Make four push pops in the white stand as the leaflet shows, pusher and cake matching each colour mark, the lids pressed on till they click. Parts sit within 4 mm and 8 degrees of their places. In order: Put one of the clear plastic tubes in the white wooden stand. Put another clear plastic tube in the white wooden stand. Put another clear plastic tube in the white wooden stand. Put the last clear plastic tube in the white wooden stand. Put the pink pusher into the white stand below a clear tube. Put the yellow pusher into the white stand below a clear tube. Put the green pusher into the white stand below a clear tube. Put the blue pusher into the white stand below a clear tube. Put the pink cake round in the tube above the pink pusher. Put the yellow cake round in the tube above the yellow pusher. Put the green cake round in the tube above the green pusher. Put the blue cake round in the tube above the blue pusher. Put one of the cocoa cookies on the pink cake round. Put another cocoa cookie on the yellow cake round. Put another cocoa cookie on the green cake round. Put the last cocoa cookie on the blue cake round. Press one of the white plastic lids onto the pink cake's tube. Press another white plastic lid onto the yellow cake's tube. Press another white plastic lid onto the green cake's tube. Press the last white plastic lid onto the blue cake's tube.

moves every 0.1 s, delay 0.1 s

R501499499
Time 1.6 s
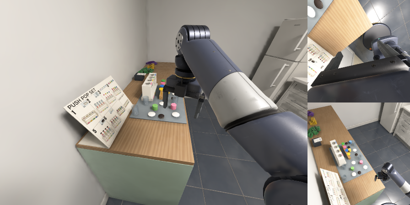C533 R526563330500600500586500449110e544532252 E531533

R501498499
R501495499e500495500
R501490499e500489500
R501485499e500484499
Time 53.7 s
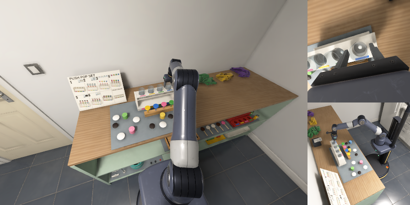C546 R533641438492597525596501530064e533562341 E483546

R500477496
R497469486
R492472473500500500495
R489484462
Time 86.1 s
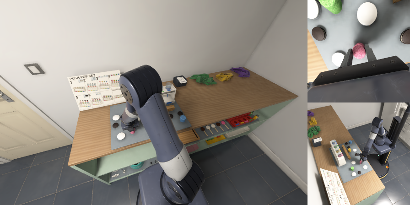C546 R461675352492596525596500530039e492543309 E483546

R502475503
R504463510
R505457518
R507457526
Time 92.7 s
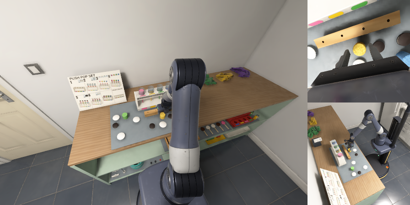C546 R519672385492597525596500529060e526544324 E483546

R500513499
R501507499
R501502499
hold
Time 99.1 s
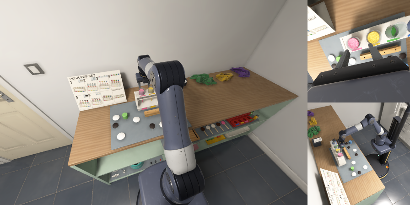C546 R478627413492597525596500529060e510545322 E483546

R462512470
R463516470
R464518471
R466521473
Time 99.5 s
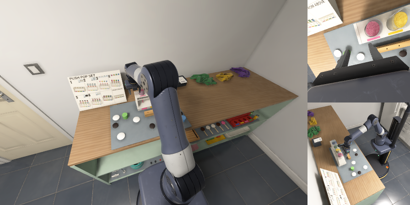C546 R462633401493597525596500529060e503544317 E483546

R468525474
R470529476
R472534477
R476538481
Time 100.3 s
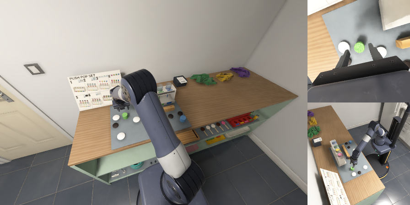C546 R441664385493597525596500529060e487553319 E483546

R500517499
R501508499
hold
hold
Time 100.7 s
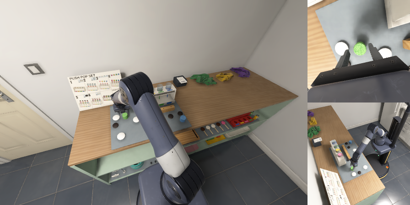C546 R441669385492597525596500530060e486556321 E483546

hold
hold
R502507500
R502515500
R502517500
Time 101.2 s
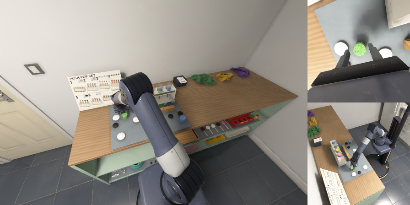C546 R441672385492597525596500530060e485557322 E483546

R501513500
R501506499
R501501499
hold
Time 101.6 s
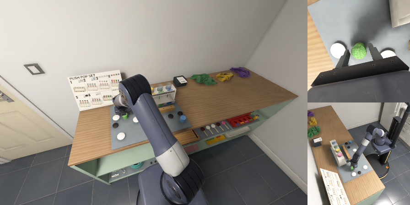C546 R441676385492597525596500530060e484559324 E483546

R501499499500500500478
hold
hold
hold
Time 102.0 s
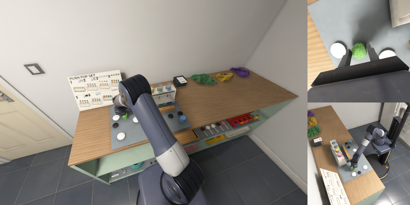C546 R441676385493597525596500530044e484559323 E483546

hold
hold
hold
hold
R502486500
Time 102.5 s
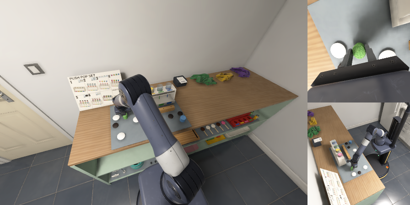C546 R441676385493597525596500530039e484559323 E483546

R503472500
R505459502
R509452504
R514449507
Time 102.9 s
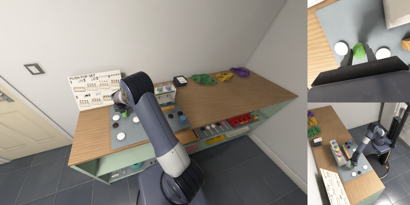C546 R443663386492597525596500530039e489551319 E483546

R519450510
R523453513
R528455516
R532460519
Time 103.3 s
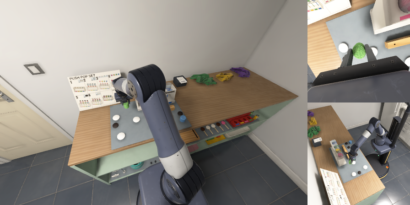C546 R451641391492597525596500530039e499544314 E483546

R535464521
R537467523
R539471524
R542474525
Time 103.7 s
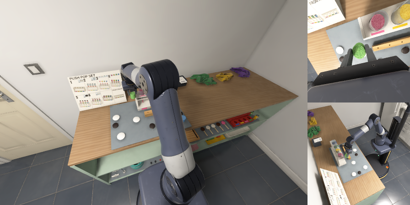C546 R466626401492597525596500530039e507541315 E483546

R542478525
R543481527
R544485528
R545489528
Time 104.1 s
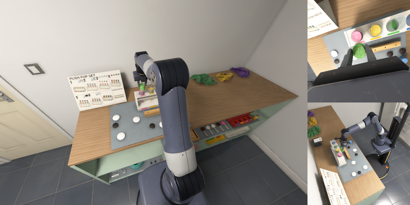C546 R485617413492597524596500530039e514543320 E483546

R545493527
R546498528501500500500
R543504527
R538512523
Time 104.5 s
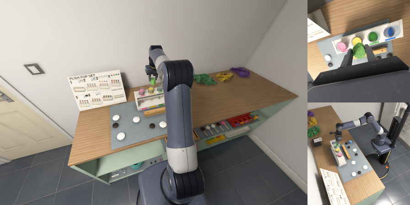C546 R504615425492597525595500530039e521548328 E483546

R528520517
R515521509
R505517502
R501508499
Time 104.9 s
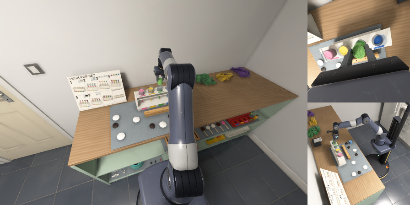C546 R514624432492597525596500530039e524553333 E483546

R500502499
hold
hold
R500504499
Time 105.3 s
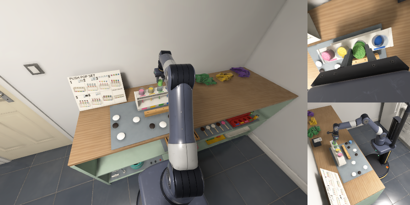C546 R514625432492597525596500530039e524553333 E483546

R501510499
R501513499
R500513499
R500512499
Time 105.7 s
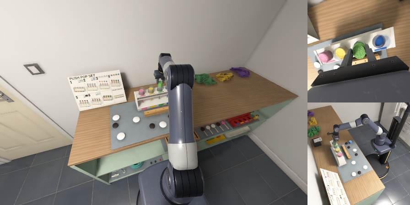C546 R514631432492597525596500530039e524554334 E483546

R500511499500500500520
R501506498
hold
hold
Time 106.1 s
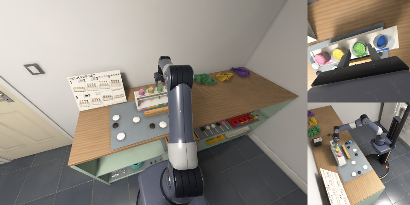C546 R514634431492597525596500530059e524555335 E483546

hold
hold
R505494493
R512490486
R521495475
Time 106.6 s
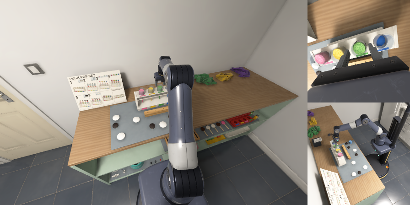C546 R516632430492597525596500530059e525552332 E483546

R529505466
R533511462
R533515461
R531517462
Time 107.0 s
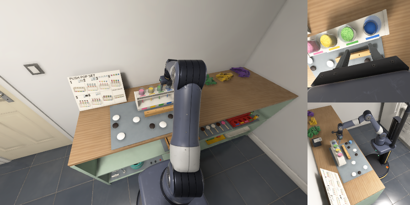C546 R528635416492596525596500530059e531543322 E483546

R531519463
R530520464
R531522464
R530523464
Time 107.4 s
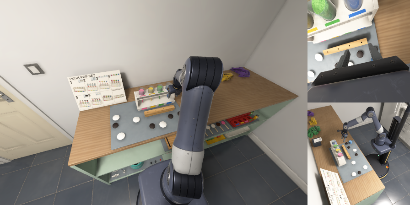C546 R541644399492596525595500530059e536539315 E483546

R530524465500500499500
R528526467
R527528468
R523529473
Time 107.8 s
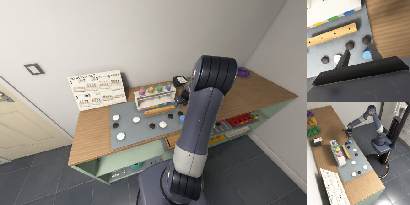C546 R554655385492596525595500530059e542538313 E483546

R517528480
R509524489
R503518496
R501510499
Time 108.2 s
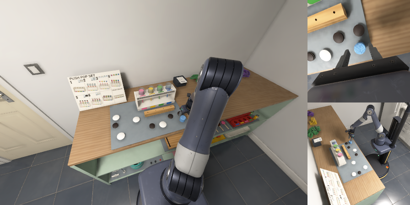C546 R560666377492596525596500530059e547541317 E483546

hold
hold
hold
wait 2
R499499501
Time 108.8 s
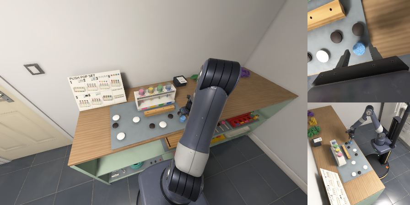C546 R560668377492596525596500530059e547542317 E483546

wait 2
R500500499
hold
R500504499
R500512498
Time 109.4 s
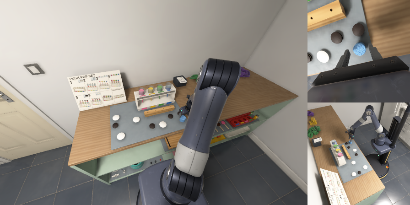C546 R560668378492596525596500530059e547542318 E483546

R500517498
R500516499
R500511499
hold
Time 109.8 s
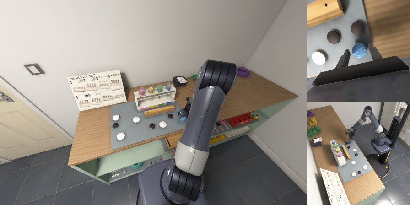C546 R560675377492597525596500530059e549546322 E483546

hold
hold
R500500500500500500479
hold
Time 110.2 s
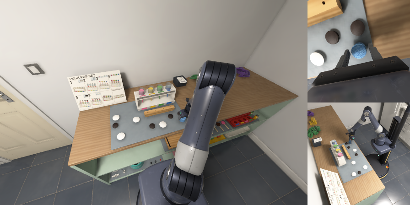C546 R560676377492596525596500530058e549546322 E483546

hold
R500499499
hold
hold
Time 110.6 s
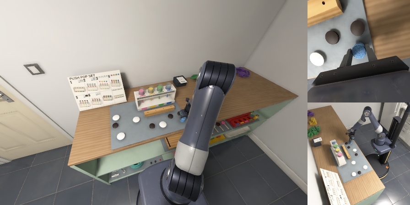C546 R560676377492597525596500530040e549546322 E483546

hold
hold
R500488500
R499476502
R496464508
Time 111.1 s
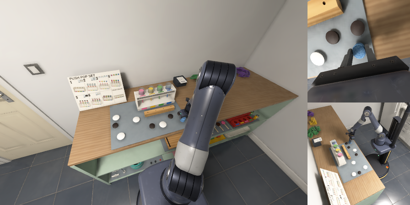C546 R560672377492596525596500530039e547543319 E483546

R492458515
R489457522
R487459527
R486462531
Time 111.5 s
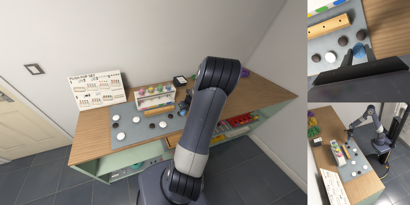C546 R556655385493597525596500530039e542538313 E483546

R485463533
R484466534
R484469535
R483470537
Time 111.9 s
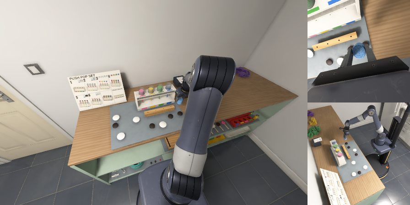C546 R549639400493597525596500529039e538539315 E483546

R483470538
R482473538
R482475539
R482477540
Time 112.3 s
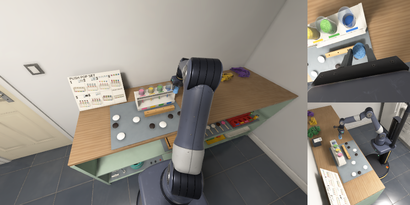C546 R542627417493597525596500529039e535545324 E483546

R482481540
R483491536
R486501530
R492509518
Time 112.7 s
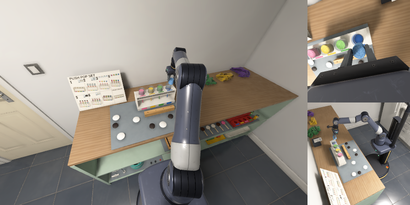C546 R534621434493597525596500529039e533556337 E483546

R498512505
R500507499
hold
hold
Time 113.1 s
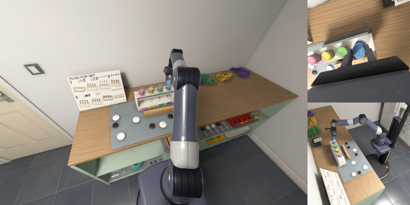C546 R533625437493597525596500529039e532558338 E483546

hold
R501499499
hold
hold
R501499498
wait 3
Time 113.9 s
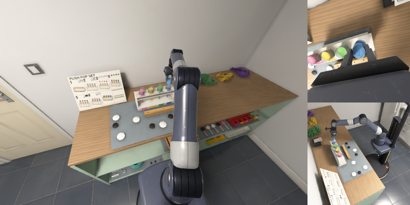C546 R533625437493597525596500529039e532558338 E483546

R500505500
R500511500
R500514499
R500512499
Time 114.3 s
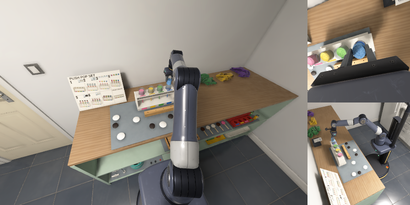C546 R533629437493597525596500529039e532559339 E483546

R500512499
R501511499500500500520
R501505499
hold
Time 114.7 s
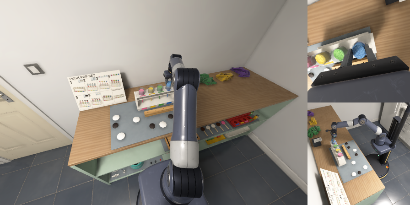C546 R533634437493597525596500530047e533560340 E483546

R500499499
hold
hold
hold
hold
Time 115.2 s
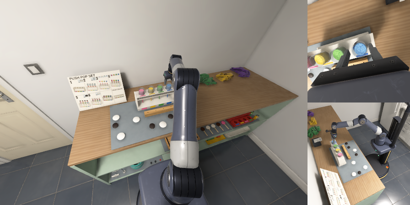C546 R533634438493597525596500530059e533560340 E483546

hold
R498490493
R494483485
R487488470
R481501458
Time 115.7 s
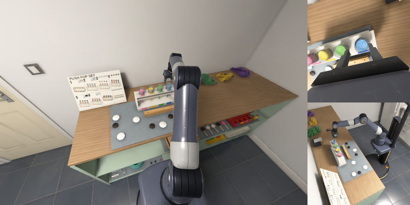C546 R530630431493597525596500529059e531553334 E483546

R478510453
R478516453
R479520454
R480521455
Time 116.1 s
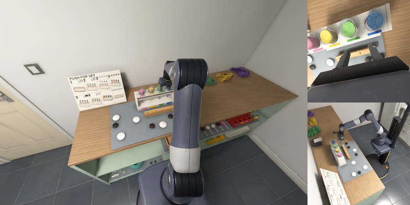C546 R521636411493596525596499529059e527542320 E483546

R480522455
R480523456
R480526456
R481527458
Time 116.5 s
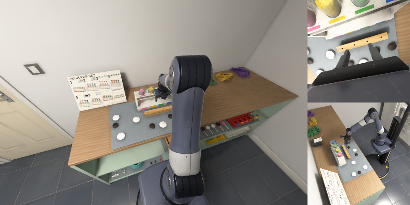C546 R511647392493596525596499530059e523536312 E483546

R481527459
R481528459
R482531460
R483533462
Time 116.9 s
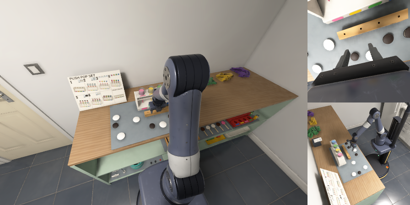C546 R503660374493596525596499530059e519536309 E483546

R486532469500500501500
R489530475
R494526485
R498519494
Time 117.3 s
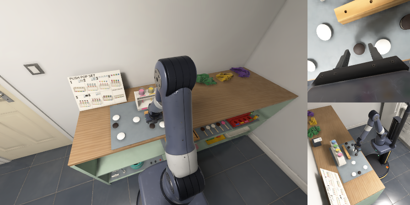C546 R498673363492596526596500529059e514539315 E483546

R500510499
hold
hold
hold
hold
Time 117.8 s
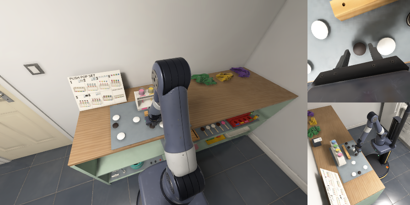C546 R498676363492596525596500530059e513541317 E483546

hold
R500500500
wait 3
R500506500
R501512499
R501512499
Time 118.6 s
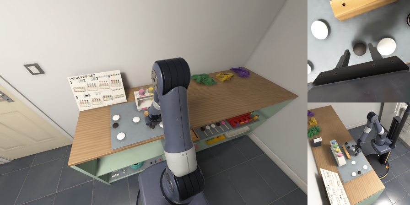C546 R498678363492596525596500530059e512543319 E483546

R501509499
R500505500
hold
hold
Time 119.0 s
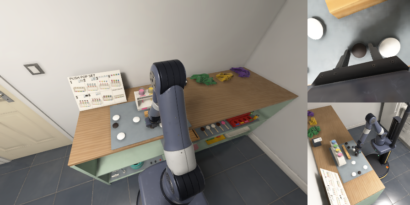C546 R498681363492596525596500530059e511545322 E483546

R501499499500500500483
hold
hold
hold
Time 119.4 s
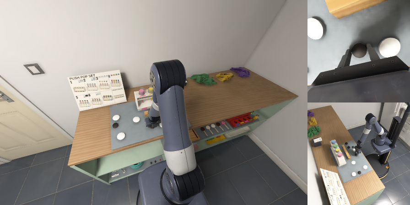C546 R498681363492596525596500530045e511544322 E483546

hold
hold
R500489501
R499477503
R497467509
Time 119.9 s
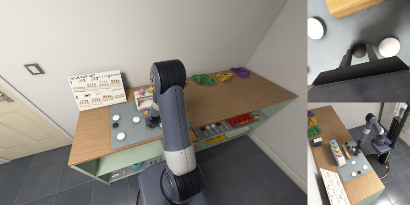C546 R498678363492596525596500530044e512541318 E483546

R494461517
R491458524
R490460527
R489462530
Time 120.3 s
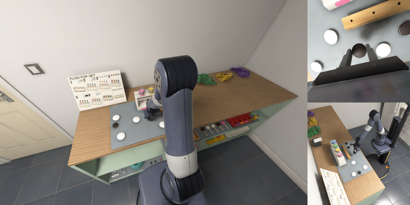C546 R494661372492596525596500530044e515536309 E483546

R489464531
R488465533
R487466533
R487467534
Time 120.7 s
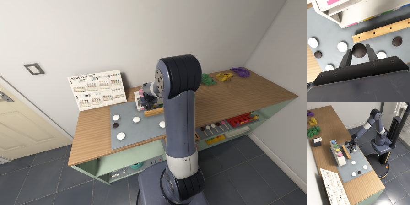C546 R489646386492596525596500530044e515536309 E483546

R487468535
R487471536
R486472537
R486475538
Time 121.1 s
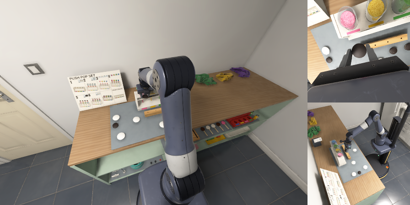C546 R483633402493597525596500530044e512540316 E483546

R486480539
R488494534
R490507526
R494513514
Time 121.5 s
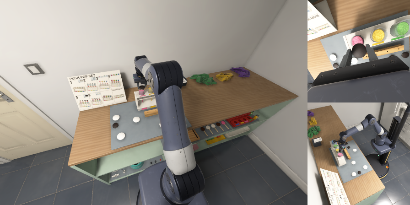C546 R477627418493597525596500529044e508549327 E483546

R499513504
R501507499
hold
hold
